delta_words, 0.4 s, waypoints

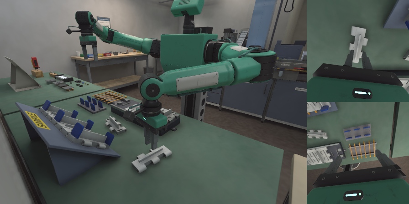R -372 101 944, 0 100 0, -75 0 66, 110. L -9 340 447, 0 100 0, -62 0 78, 26. Base. Camera 409, 0 38 93, 100 0 0

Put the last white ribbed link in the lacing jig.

L down 40 B500500500
